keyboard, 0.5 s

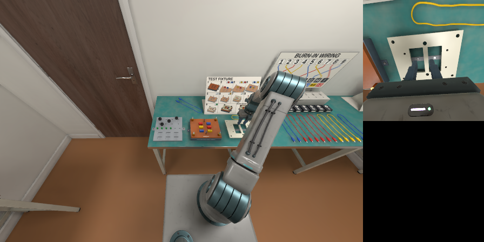R 443 700 550, -1 100 -1, 100 1 0, 31. Base. Camera 1572, 0 78 63, 100 0 0

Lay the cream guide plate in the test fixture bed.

> d4 f7 w2
